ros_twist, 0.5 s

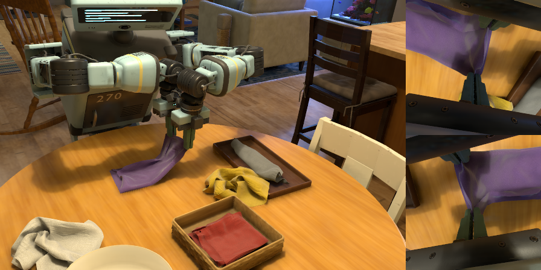R 400 62 104, 6 0 -100, 12 -99 0, 4. L 498 71 105, -5 -1 -100, -11 99 -1, 2. Base. Camera 1450 -469 717, -75 47 -47, 51 86 5

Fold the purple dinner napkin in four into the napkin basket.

right_twist: {linear: {x: 0.030, y: -0.047, z: 0.127}, angular: {x: 0.00, y: 0.00, z: 0.38}}
right_gripper: {position: 0.004}
left_twist: {linear: {x: 0.023, y: -0.003, z: 0.126}, angular: {x: 0.00, y: 0.00, z: 0.37}}
left_gripper: {position: 0.003}
cmd_vel: {linear: {x: 0.000, y: 0.000}, angular: {z: 0.000}}
